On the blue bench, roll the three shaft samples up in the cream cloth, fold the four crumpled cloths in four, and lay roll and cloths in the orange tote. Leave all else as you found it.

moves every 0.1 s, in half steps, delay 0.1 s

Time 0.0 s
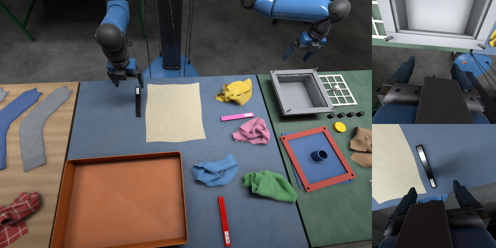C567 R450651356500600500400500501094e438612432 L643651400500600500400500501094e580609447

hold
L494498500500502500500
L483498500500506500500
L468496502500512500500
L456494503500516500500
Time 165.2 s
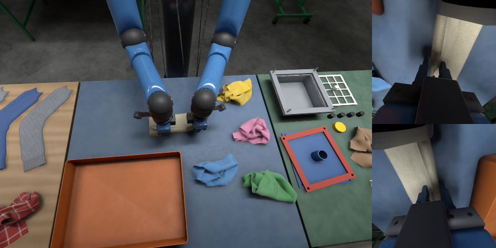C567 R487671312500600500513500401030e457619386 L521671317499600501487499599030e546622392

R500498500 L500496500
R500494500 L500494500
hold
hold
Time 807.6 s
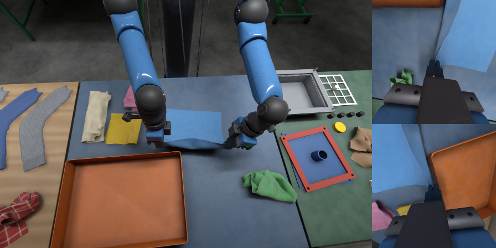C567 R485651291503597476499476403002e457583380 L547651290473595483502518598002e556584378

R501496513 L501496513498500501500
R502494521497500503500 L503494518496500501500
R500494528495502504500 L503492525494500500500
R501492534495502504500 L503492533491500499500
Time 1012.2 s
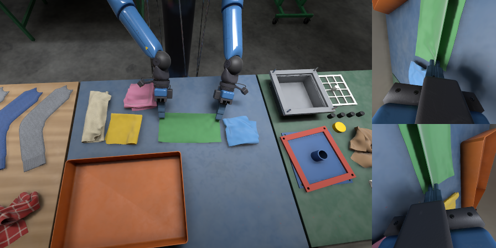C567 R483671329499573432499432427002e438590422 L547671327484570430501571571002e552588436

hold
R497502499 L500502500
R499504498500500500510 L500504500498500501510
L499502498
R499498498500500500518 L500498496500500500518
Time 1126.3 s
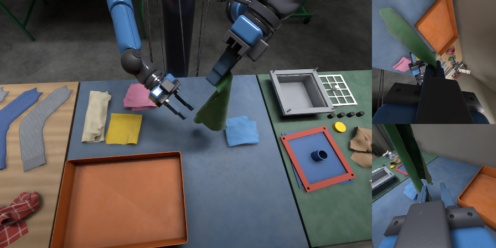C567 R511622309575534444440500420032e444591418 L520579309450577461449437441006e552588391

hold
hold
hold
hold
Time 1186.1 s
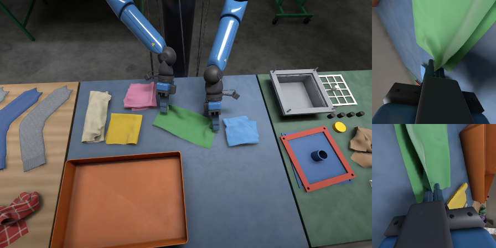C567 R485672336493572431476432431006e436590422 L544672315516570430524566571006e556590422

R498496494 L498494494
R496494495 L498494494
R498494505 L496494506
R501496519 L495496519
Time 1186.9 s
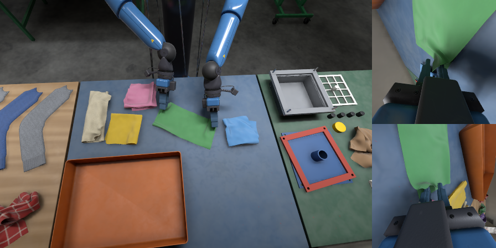C567 R485670340493572431476432431020e433590423 L542670320516570430524566571020e558590426

R503490523 L496492521
L499498507
hold
hold
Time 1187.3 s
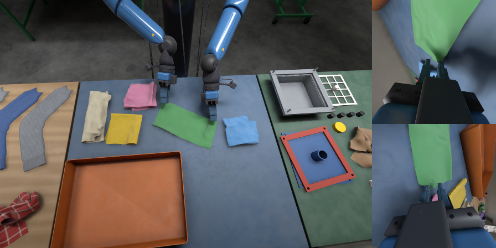C567 R486667345493572431476432431020e430589424 L541668325516570430524566571020e561589430

R498492501502496499500 L503492503503498501503
R497482503504492499506 L505482507508496503506
R496474506506488500500 L508472510510494504500
R498466505508484499511 L509464512514492507511
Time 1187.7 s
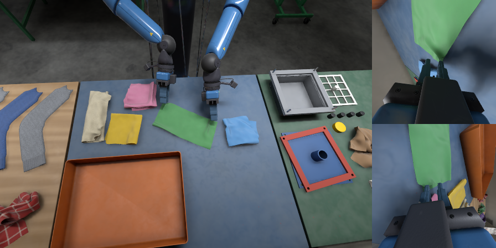C567 R485666345496573432478433429020e428588426 L542666326516572432522564573020e561589431

R497462503510478498500 L510458513517488510500
R499462496513474499508 L509460516517484510504
R501472482513474501500 L501472513515482511500
R503484469513474501504 L497486508513480512504
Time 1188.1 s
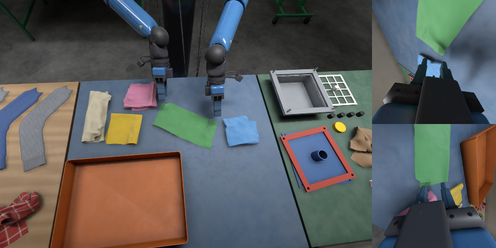C567 R485658346506578438489439421035e425587433 L544658329516580442511556582035e561588434

R504490462514472503500 L496494506511478511500
R504492462512472504503 L494494507511478511503
R504490462512472504500 L492492507511478511500
R503490464514472503504 L494492507511478511504
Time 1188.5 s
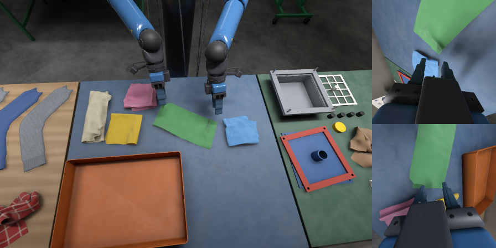C567 R486655337518585451509449415042e435588432 L543655331518587454491548587042e560589431

R503492464514472503500 L493494509511478511500
R503492464514472503504 L493494509511478511504
R503490464514472503500 L492492507511478511500
R502490462514472503504 L494492507511478511504
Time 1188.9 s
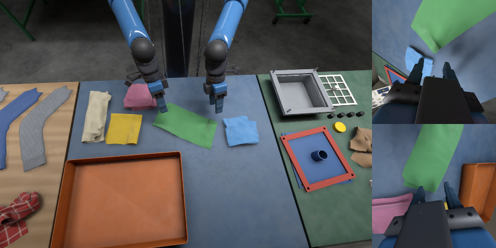C567 R486653330525590463526457414050e441590425 L541654333517591463475541588050e559589429

R502492462514472503500 L494494507511478511500
R501490465512472504503 L490494508512478513503
R508492471511472506500 L486494508509476512500
R514496475510472509503 L481498507506474510503
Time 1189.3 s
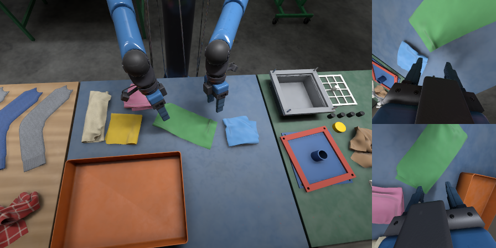C567 R487651321529594480548467418057e447591408 L539652335514596474454529584057e557590425

R517500478510474509500 L478500509504474511500
R520502479508474510503 L477502507503474514503
R522504480508472510500 L477502507503472514500
R520504481508472510503 L475502508503472512504
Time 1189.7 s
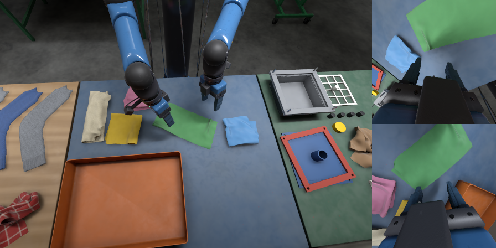C567 R491652317525596492566477428063e452589395 L534653336510597480436522573063e557590422

R520502481506472510500 L475502508503472512500
R520502479506474510504 L475502508503472512503
R520502479508474510500 L474500506503472512500
R520502479508472510503 L474500506503472512503
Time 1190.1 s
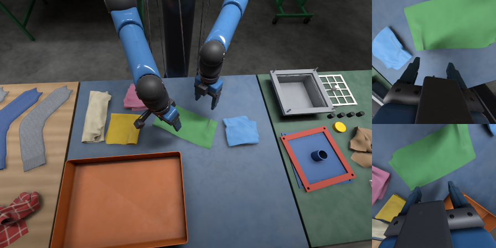C567 R495652313519598501579485441070e456586387 L530653338506598483421515560070e557590422

R520502479508472510500 L474500506503472512500
R518502480506474510500 L475502508503472514500
R517500483506476509500 L479502506503476512500
R514500486505480507503 L483500505501482508503
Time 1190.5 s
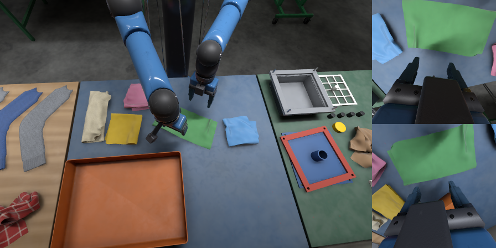C567 R499653308511599510591495458073e462580374 L524653339500599486409506542073e557591420

R509500490504486505500 L487500505500486506500
R506500493503490503500 L491500504500490506500
L494500502501494504500
hold
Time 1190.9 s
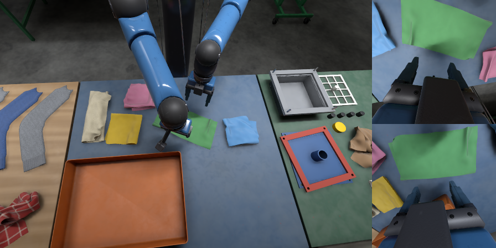C567 R501653306505599515595500469076e466575367 L521654340496599486405501531076e557590421

hold
hold
R500504500 L500504500
R500516500e502518499 L500516500e501518502
R500532500e500536500 L500532500e501536502
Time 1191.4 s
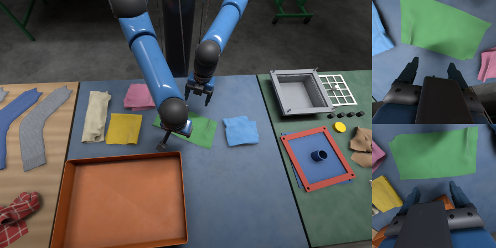C567 R501654306505599515595500470076e467575367 L521654340496599487405500530076e557591420

R500546500e502544499 L500546500e501544502
R500550500e503540497 L500550500e500542500
R500548500e501538497 L500548500e500540500
R500538500e500540500 L500538500e501540502
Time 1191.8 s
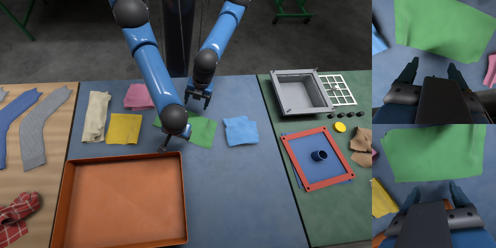C567 R501663306505599515595500470076e467583367 L521663340496599487405500530076e557599420

R500524500e500542504 L500524500e501538502
hold
hold
hold
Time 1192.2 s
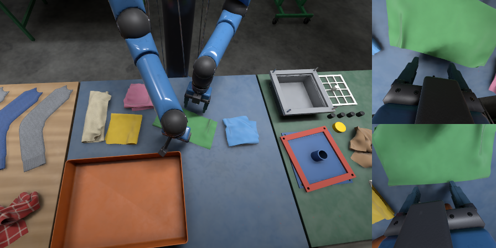C567 R501669305505599515595500470076e466591367 L521669340496599487405500530076e557606420

hold
hold
R503500501 L497500497
R504500505498500501500 L493500494
R506502509 L490502491500502500500
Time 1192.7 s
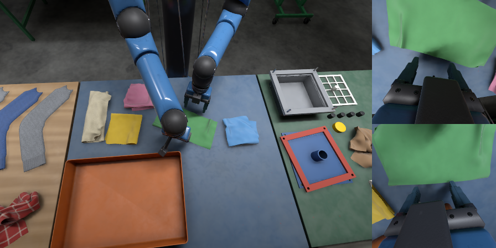C567 R502669306505599515595500470076e467591368 L520669339496599487405500530076e556606419

R509502512498502501500 L487502488
R512502513498504501500 L484502483500504500500
R512504514498504501500 L481502480
R514504514498504501500 L480502478500504500500
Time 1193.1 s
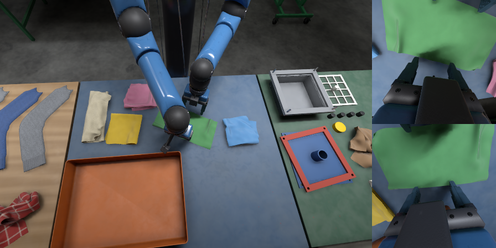C567 R503669308505599513595500468076e467592370 L518670337496599487405500532076e555606417

R514504514 L483504479
R509508512498502501500 L488508486502502499500
R503514507 L494514491
R502514506 L498514494
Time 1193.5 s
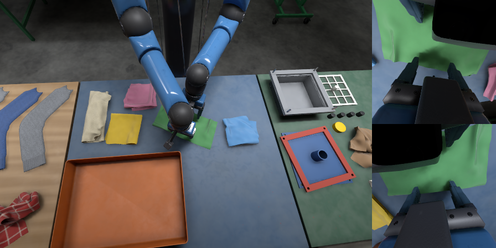C567 R506671310504599512594500466076e467593372 L514671333496599488406500534076e552606411

R501510504 L499510496
hold
hold
hold
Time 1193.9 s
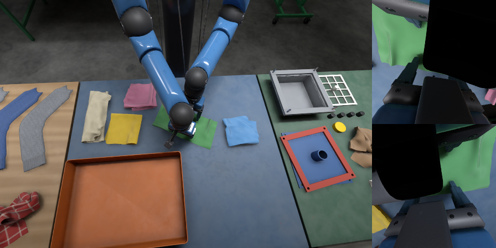C567 R506673311504599512594500466076e468593372 L514673332496599488406500534076e552606410

R501504502 L500502500
R501506502 L500506500
R501508502 L500508500
R500510500 L500510500
R500510500 L500510500
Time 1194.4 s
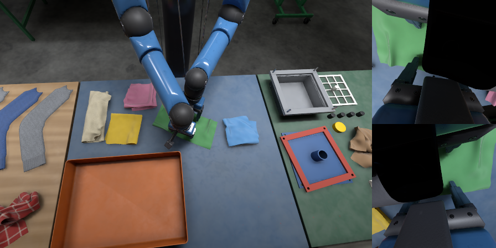C567 R506674312504599512594500466076e468593372 L514674332496599488406500534076e552606410

R500506500 L501508502
hold
hold
R500504500500500500490 L501508502502500499490
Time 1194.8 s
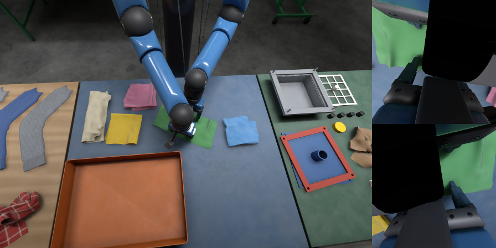C567 R506675312504599511594500466076e468593372 L514675332496599488406500534076e552606410

R498504501500500500490 L501508502502500499490
R498504501500500500490 L501508502500500500490
hold
hold
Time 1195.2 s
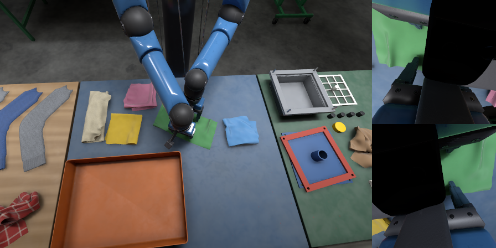C567 R506675311504599511594500466067e468593372 L514675332496599488406500534071e551606410

R500504500500500500504 L501508502502500499504
R500504500500500500497 L501508502502500499497
hold
hold
